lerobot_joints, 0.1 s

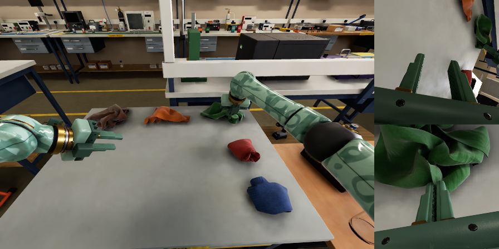R joints 88 21 -65 51 79 -90 61, 752 -236 870, 42 -6 -91, -14 -99 0, 3. L joints 70 72 -60 125 91 -52 93, 523 212 936, 52 -56 -64, 23 -64 74, 36. Torso joints 229. Base. Head -3 40. Camera 200 -4 1272, 76 -4 -64, -5 -100 0
{"right_j1.pos": 87.9, "right_j2.pos": 20.7, "right_j3.pos": -64.7, "right_j4.pos": 51.2, "right_j5.pos": 78.8, "right_j6.pos": -89.5, "right_j7.pos": 61.5, "right_grip.pos": 3, "left_j1.pos": 69.8, "left_j2.pos": 72.1, "left_j3.pos": -59.7, "left_j4.pos": 125.4, "left_j5.pos": 91.2, "left_j6.pos": -51.9, "left_j7.pos": 92.9, "left_grip.pos": 33, "t1.pos": 228.8, "forward.pos": 0.0, "left.pos": 0.0, "turn_left.pos": 0.0, "pan.pos": -2.9, "tilt.pos": 40.1}

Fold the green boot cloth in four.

{"right_j1.pos": 89.9, "right_j2.pos": 22.6, "right_j3.pos": -63.2, "right_j4.pos": 56.5, "right_j5.pos": 80.9, "right_j6.pos": -93.6, "right_j7.pos": 64.5, "right_grip.pos": 3, "left_j1.pos": 69.7, "left_j2.pos": 72.1, "left_j3.pos": -59.7, "left_j4.pos": 125.4, "left_j5.pos": 91.2, "left_j6.pos": -51.8, "left_j7.pos": 92.9, "left_grip.pos": 33, "t1.pos": 228.8, "forward.pos": -0.1, "left.pos": 0.0, "turn_left.pos": 0.0, "pan.pos": -2.9, "tilt.pos": 40.1}
